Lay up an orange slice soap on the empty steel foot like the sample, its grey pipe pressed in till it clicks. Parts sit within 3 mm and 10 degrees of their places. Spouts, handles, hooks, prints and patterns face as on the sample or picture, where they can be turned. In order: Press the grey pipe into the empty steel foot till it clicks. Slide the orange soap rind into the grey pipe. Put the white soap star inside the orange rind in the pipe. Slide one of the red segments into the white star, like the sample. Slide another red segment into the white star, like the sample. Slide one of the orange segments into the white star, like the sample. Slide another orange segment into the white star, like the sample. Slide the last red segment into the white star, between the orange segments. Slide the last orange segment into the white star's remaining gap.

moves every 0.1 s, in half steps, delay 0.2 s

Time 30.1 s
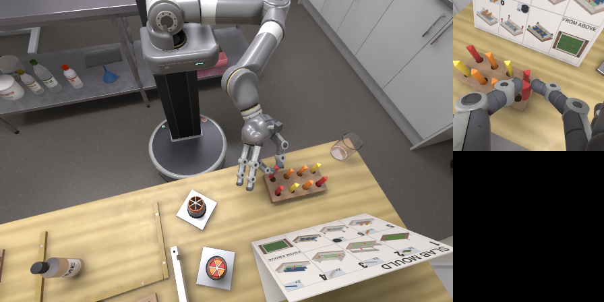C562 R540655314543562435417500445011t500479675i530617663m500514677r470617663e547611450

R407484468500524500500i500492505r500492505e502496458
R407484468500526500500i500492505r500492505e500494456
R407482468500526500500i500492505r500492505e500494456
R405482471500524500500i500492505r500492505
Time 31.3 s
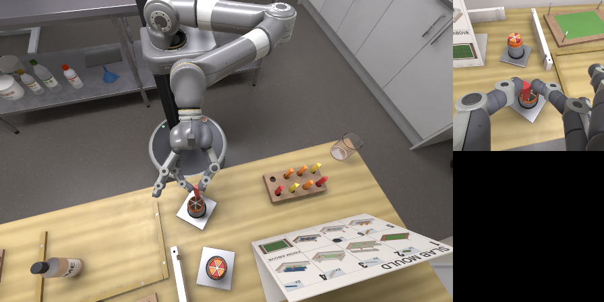C562 R482646294506563422400501493011t500480675i530597676m500514677r470595676e546607419

R498500502
hold
hold
hold
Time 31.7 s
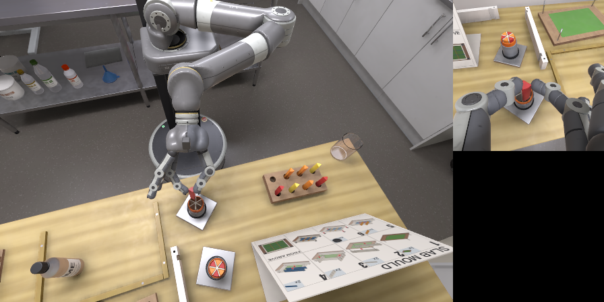C562 R480647294505562422400501494011t500480675i530597676m500514677r470595676e546608419

R498510498498498502500
R496518498498494502500
R498518496498496502500
R502516496
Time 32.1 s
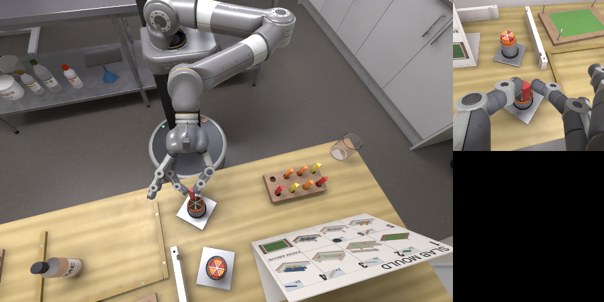C562 R480649294505562422400499493011t500480675i530597676m500514677r470595676e546609419

R504520498
R502526500
R500538500
R498552500
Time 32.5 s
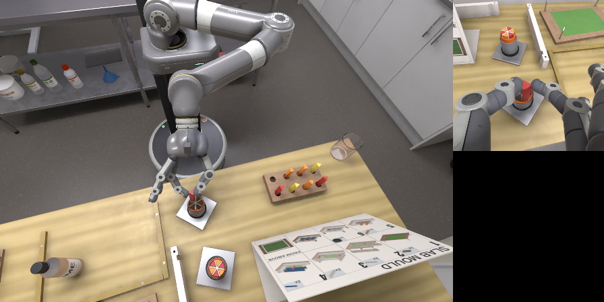C562 R480653293505562421400499492011t500480675i530597676m500514677r470595676e546612418

R498552500
R498544500
R500526502
hold
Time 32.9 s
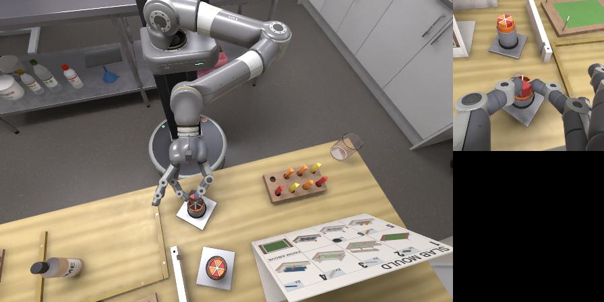C562 R480664293505562421400499492011t500480675i530597676m500514677r470595676e545619418

hold
hold
Rt500505498m500493497
R500498500t500502499m500498499
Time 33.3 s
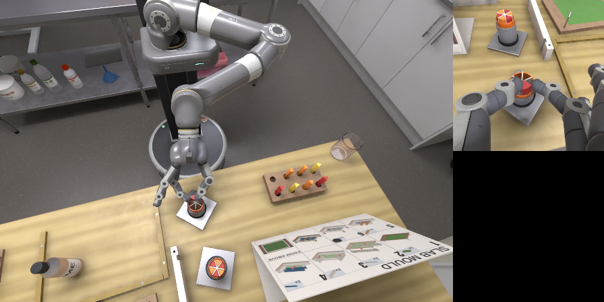C562 R480666293506562421400499492011t500480675i530597676m500514677r470595676e545622418

Rt500499500m500501500
Rt500498500m500502500
R500496500t500496500m500503500
R500488500t500495500m500504500e498496496
R498470500500496500500t500488500i500513492m500514500r500514492e497484488
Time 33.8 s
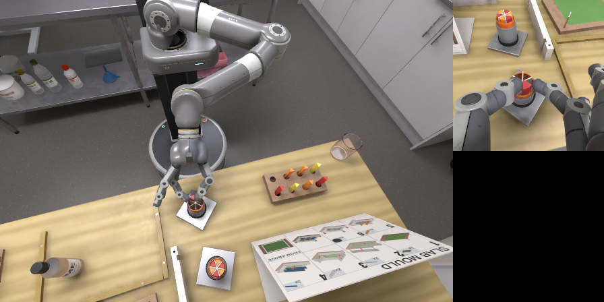C562 R480666293506562421400499492014t500479675i530597676m500516678r470595676e545621418

R502456500500490500500t500491500i500517490r500519489e499470484
R526464504500478500500i500516490r500520488
R553484507502468498500i500515489r500517488
R567496508500464498500i500511491r500512491
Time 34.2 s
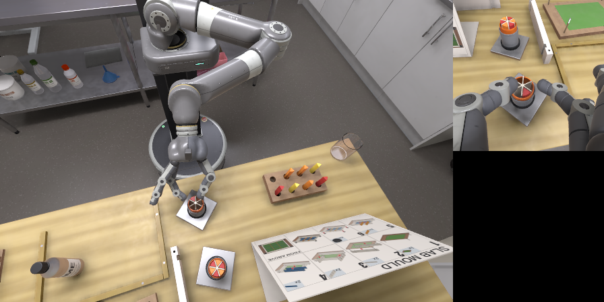C562 R481659293510561422401499486036t500469675i530610668m500528678r470609669e545616416

R573502509500462500500i500509493
R575506511502462500500r500504497e499490494
R577506509502462500500e499494492
R577506509500462498500
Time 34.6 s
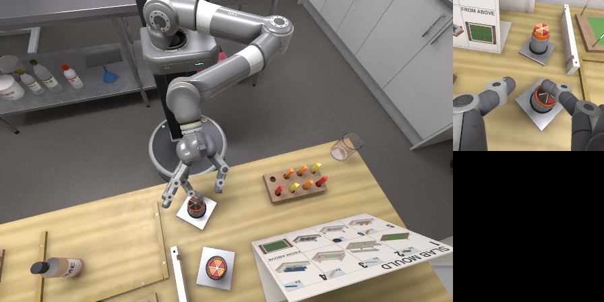C562 R495658295528562427407499463040t500468675i530622659m500530678r470623658e545613416

R577504509500462498500
R577506509502462500500r500502498
R579506509502462500500e495486484
R577504509502462498500i500500499e497492484
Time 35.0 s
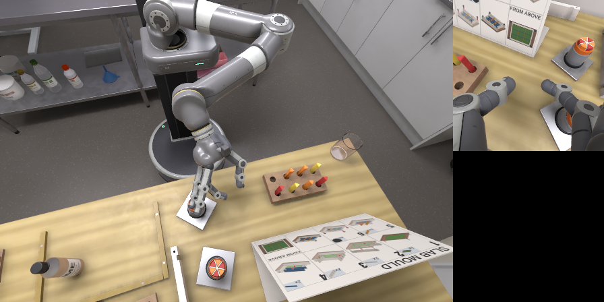C562 R512659298548562437421499439040t500467675i530624657m500530678r470623659e545611415

R577504509502464498500
R575506507502464500500i500501499r500503497
R577508509500462500500
R577504509500462500500e492490479
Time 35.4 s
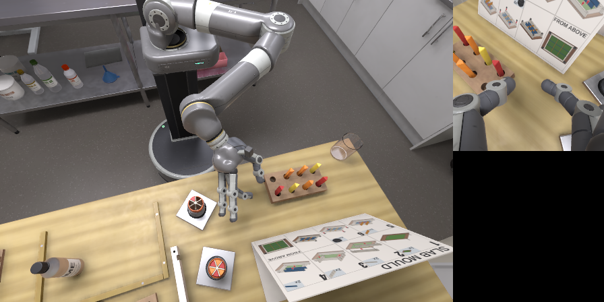C562 R530660300563562454441500419040t500467675i530623658m500530678r470623659e544608412

R571504508502466500500e492496479
R557502505502472500500e495496484
R541502504500480500500
R520502502
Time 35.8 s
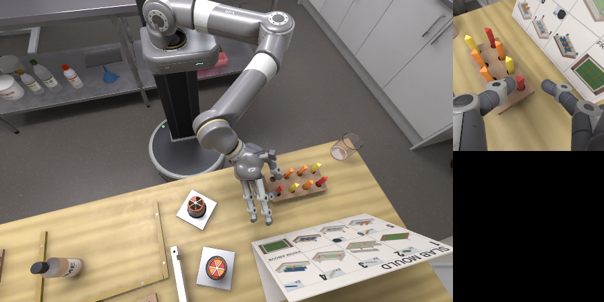C562 R547661302573563473466500406040t500467675i530625657m500530678r470622659e542606407

R506500501500498498500
hold
hold
R500520500t500503500m500496500r500502498
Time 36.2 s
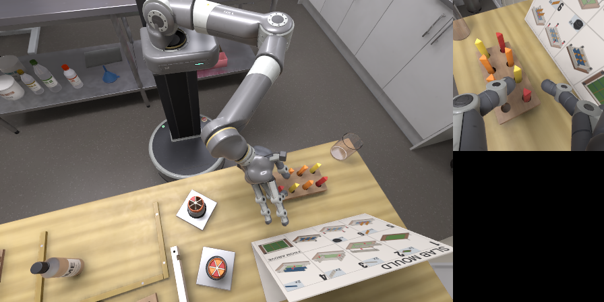C562 R553662303575563480475500403040t500467675i530625657m500531678r470622659e542605406

R500542500
R500548498t500504500m500496500e500528496
R498538498t500504500m500496500r500503497e500530496
R498520500m500496500e500518498
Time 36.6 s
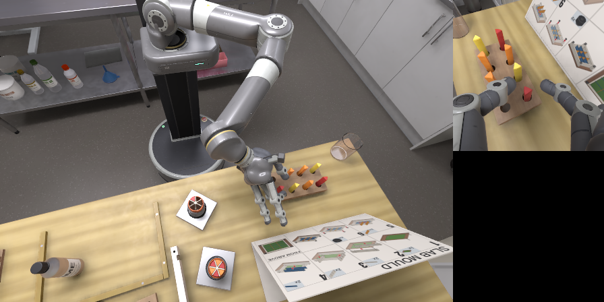C562 R553666303576562480475500403036t500469675i530625657m500528678r470622660e542607405

Rt500503500m500496500e500504500
R500502502t500503500m500496500
Rt500503501m500496501
Rt500503501m500496501
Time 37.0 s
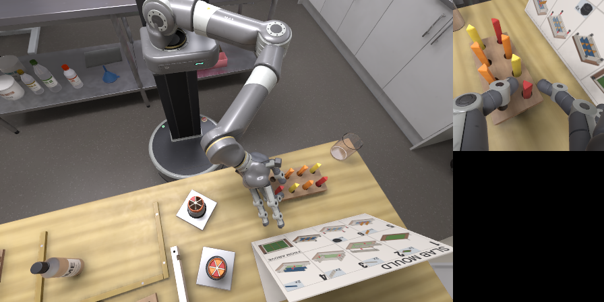C562 R553672303576562480475500403027t500473675i530625657m500523678r470621660e542611405

Rt500504501m500495500
Rt500505500m500494499
R500496500t500505500m500494500
R498476500t500506500m500495500
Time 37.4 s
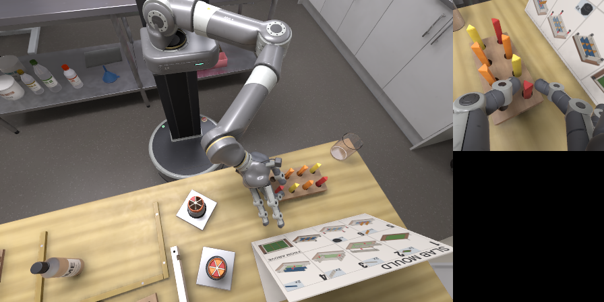C562 R553672303576562480475500403020t500476676i530625657m500519679r470621660e542611405

R496454500500502500500t500501499m500499499
R488444499500514500500t500503498i500497502m500494497r500503498
R478448498500526502500t500506497i500493506m500489495r500499501e514490541
R461464495500532500500t500507497i500493506m500488495r500494505
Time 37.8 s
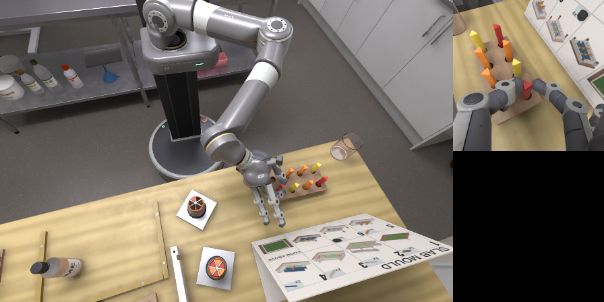C562 R553666303576562480474500403013t500480676i530625657m500516679r470621660e542608406

R449478493500534500500i500492506r500492506
R441484489500536500500t500507498i500492506r500491507
R439484490500536500500i500492506r500493505e509514529
R441484491500536500500i500492505r500492505
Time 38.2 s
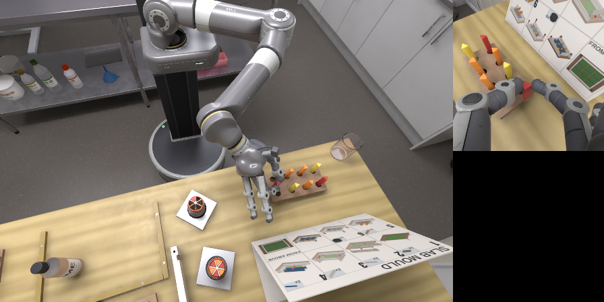C562 R543658301567563461450500414011t500480675i530616664m500514678r470615665e545606415

R441486491500536500500i500492505
R441484491498536500500i500492505r500494504
R439484490498536502500i500492505r500494504e508516523
R443486489500536502500i500492504e504520522
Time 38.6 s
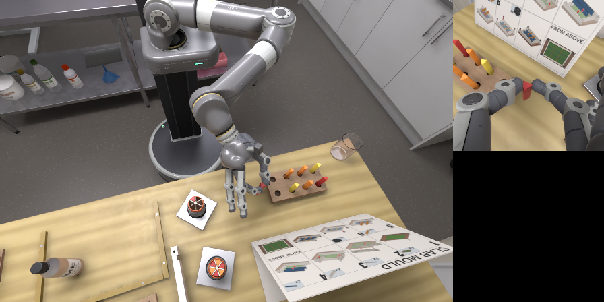C562 R529654299554563444428501431011t500480676i530606670m500514678r470606671e546608421

R443486489500536500500r500498501
R441484489498536500500
R441484489498536500500i500496501
R443484489500536500500r500499500e503514514
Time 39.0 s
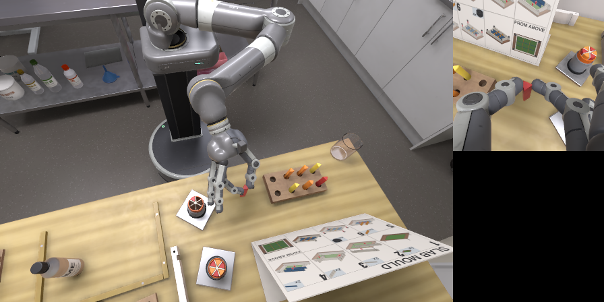C562 R516651296537563431412501453011t500480676i530598675m500514678r470602674e547611425

R443486489500536502500e501518510
R443484489500536502500e501514508
R443484489500536500500r500497501
R443488489500534500500
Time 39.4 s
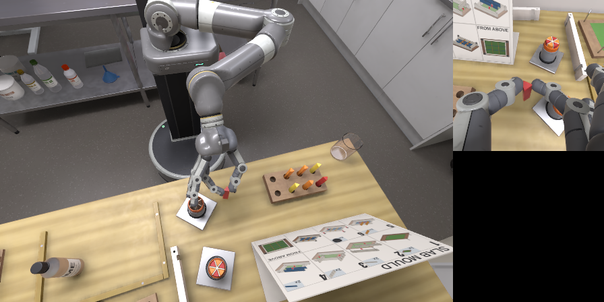C562 R502647294517563424402500478011t500480676i530594676m500514678r470601674e547614426

R447494489500532502500r500496502
R459504492498526502500r500496502
R473516494498516502500
R488514497500508500500
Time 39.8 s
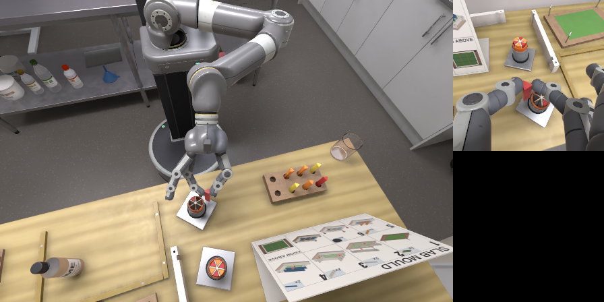C562 R490645291498563422400500503011t500480676i530594676m500514678r470597675e547615426

hold
hold
R500500502500500502500
hold
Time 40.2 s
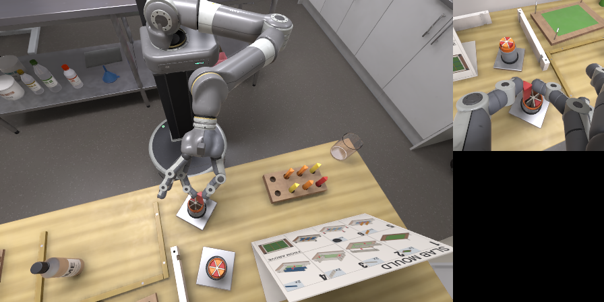C562 R487647291494563422400500508011t500480676i530594676m500514678r470595676e547617425

hold
R498506498500496500500
R496514496500492502500
R494518497500494502500
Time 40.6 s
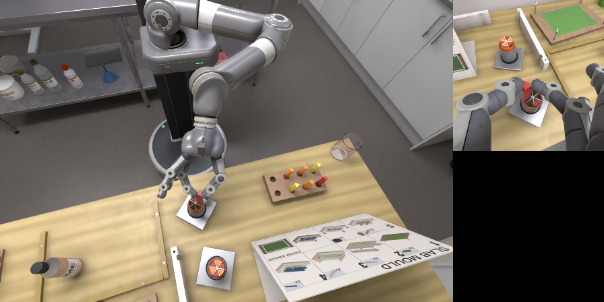C562 R487647291493563422400500509011t500480676i530594676m500514678r470595676e547617426

R494516501
R496518502e498522498
R498526500
R500540498
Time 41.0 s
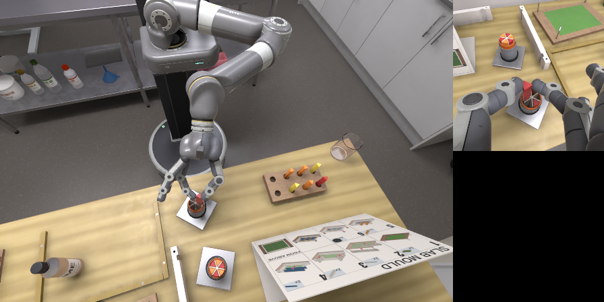C562 R486651290495563422400499505011t500480676i530594676m500514678r470595676e546619424

R502552500
R500554500
R500546500
R500528500
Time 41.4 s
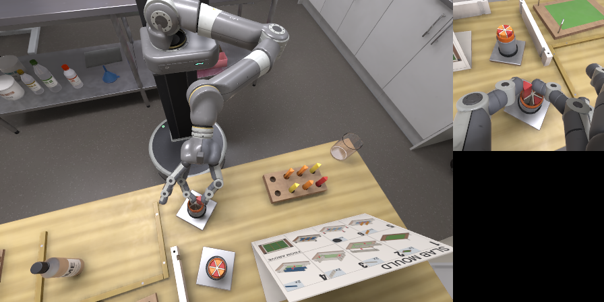C562 R486659290495563422400499505011t500480676i530594676m500514678r470595676e546626425

hold
hold
hold
R500498500t500504499m500495498
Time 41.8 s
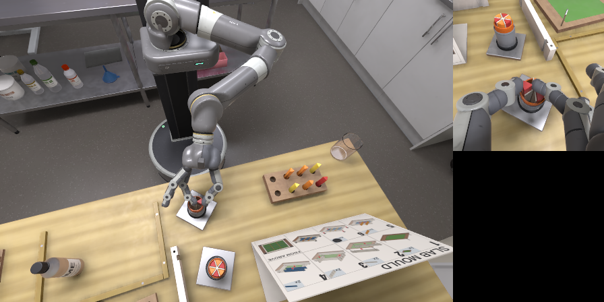C562 R486666290495562422400499505011t500480676i530594676m500514678r470595676e545631425

R500496500t500500499m500499500
Rt500498500m500501500
Rt500497500m500502500
R498496500t500496500m500504500
R500492500t500492500i500509496m500510500r500508496
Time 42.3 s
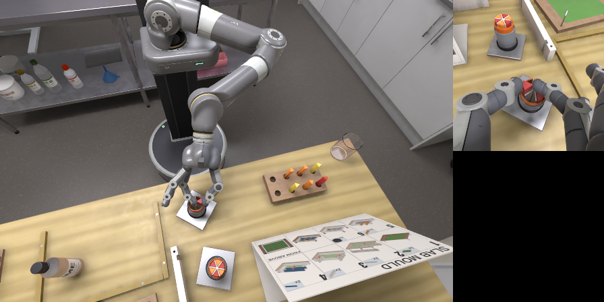C562 R486665290495563422400499505013t500479676i530594676m500516678r470595676e545630425

R508480503500498498500t500490500i500519490m500513500r500517491
R523472510500494500500m500511500r500519489
R550480522500486500500i500519488r500516489e505492532
R577494531500478500500i500513491r500511491e504502548
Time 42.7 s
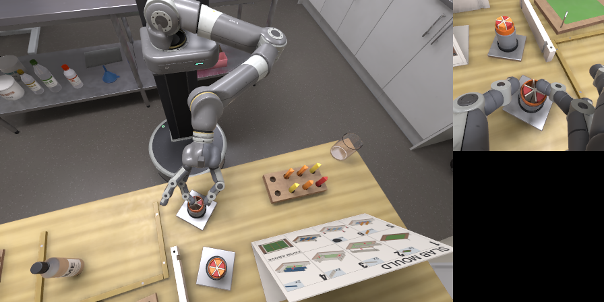C562 R487663290496562422400499504028t500472676i530602672m500524678r470602673e546629425

R589500534500474500500i500510492r500510492e503504552
R589502534500472500500t500499500r500508494e503500552
R590502536500472498500i500502498e500500548
R590502536502472498500i500504496e500500544
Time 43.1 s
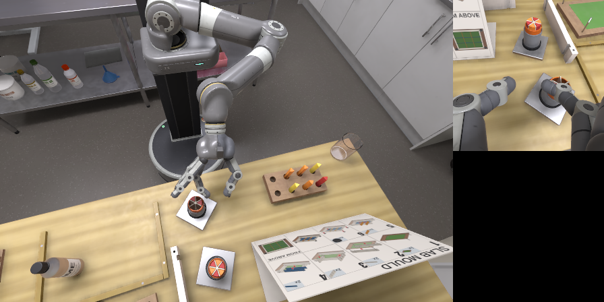C562 R505660297510562422401499487040t500468676i530622660m500530678r470622660e547628438

R589500534502472500500
R589502534500472500500r500502498
R589502534500472498500i500505496r500502498
R589502534502474498500e497500530
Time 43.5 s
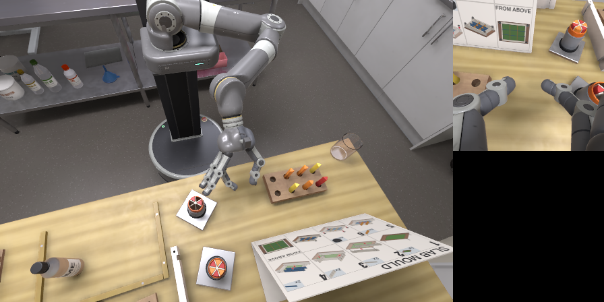C562 R525661305526563426406499466040t500467676i530621660m500530678r470623659e546628448

R589500534502474500500i500503497e497502528
R589500534500472500500e496502522
R587502534500472498500
R583502533500474498500
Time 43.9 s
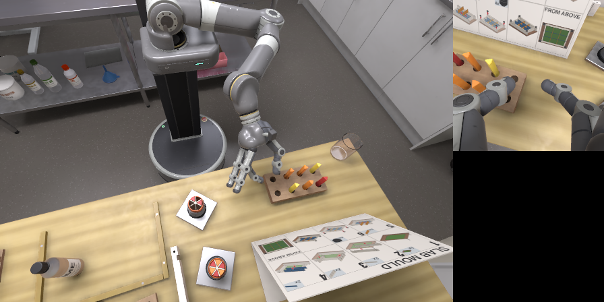C562 R546661313540563433415499448040t500467676i530625657m500530678r470623659e546628454

R564502524500480500500
R544500516502486500500
R521500508e500502500
hold
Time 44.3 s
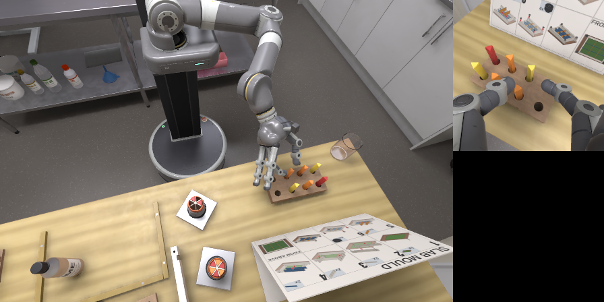C562 R561662319550562440424499435040t500467676i530625657m500530678r470623659e545627457

Rr500503497
hold
hold
hold
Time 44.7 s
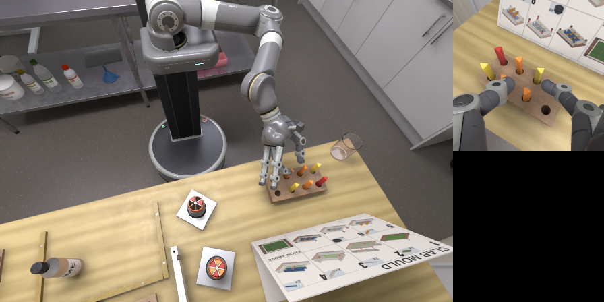C562 R564662320552563442426500433040t500467676i530625657m500530678r470623659e545627457

R500520500t500505500m500495500r500502498
R500542500
R500546500m500495500
R500538500t500505500m500495500
R500522500t500505500m500495500
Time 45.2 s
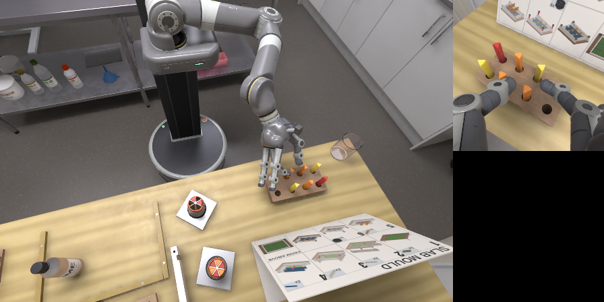C562 R564666320552563442426500433034t500470676i530625657m500527678r470622660e545630457

Rt500505500m500495500
Rt500505500m500495500
Rt500505500m500495500
Rt500505500m500495500
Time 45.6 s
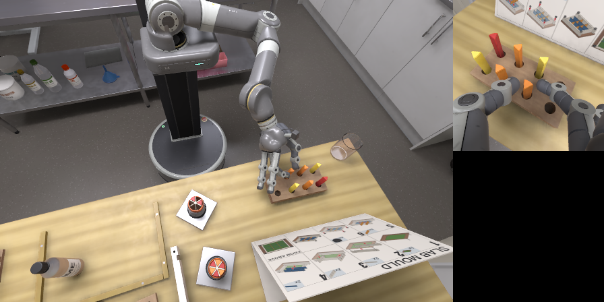C562 R564672320552563442426500433023t500475676i530625657m500522678r470621660e544633458

R498500500t500505500m500495500
Rt500505500m500495500
R500496500t500501500i500499501m500497499
R500476500t500503499i500496504m500493497r500501499e502492500
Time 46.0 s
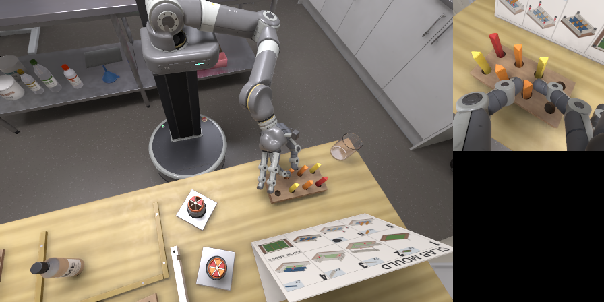C562 R564672320552563442426500433014t500480676i530625657m500517678r470621660e544633458

R496452498t500506497i500493506m500488495r500497503e506476495
R477438490500498500500t500507497i500493506r500493506e510464479
R456436480500494500500t500508497i500492506m500488496r500492506
R433454468500490500500i500492506r500492506
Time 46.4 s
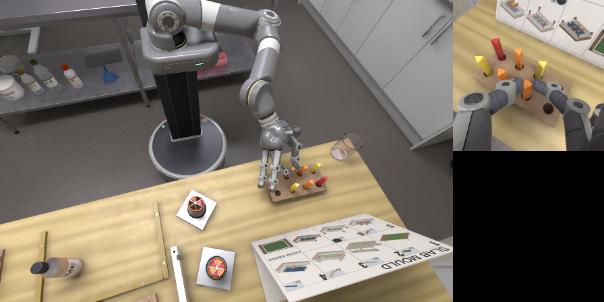C562 R564666320552563442426500433011t500481676i530622660m500515678r470620661e545630457

R414474462500488498500i500492506r500493505
R406482458500488498500i500492505m500488495r500493504e507470399
R406482458500488500500i500492505r500496503e498466388
R406482458500488500500i500492505r500496502e491456384
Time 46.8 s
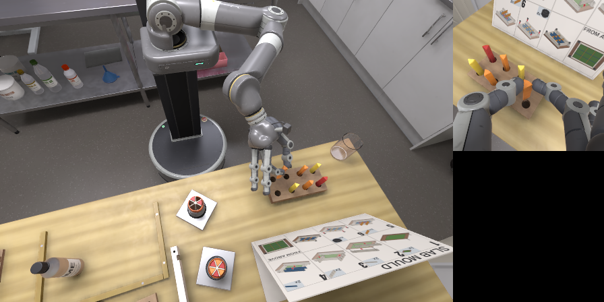C562 R550656314556562445430500429011t500481676i530612667m500515678r470611668e547621444

R408482458502488500500i500492504r500496502
R406482458502488500500i500494503r500500499e473444382
R406482458500488500500e461444381
R406482458500488500500i500495502r500508495e454438388
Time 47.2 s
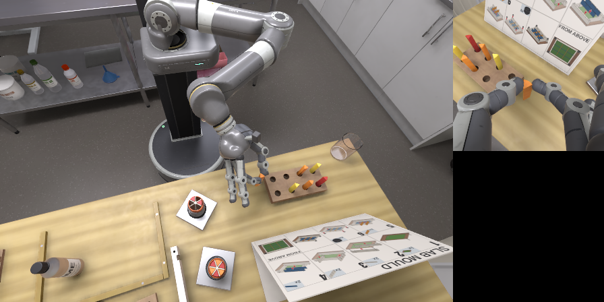C562 R529652305561562451437500423011t500481676i530603673m500515678r470603673e546612419

R408482458500488502500e442434391
R408482458500486502500e432436396
R408482460500488500500e423438403
R406486460500488500500e418444411
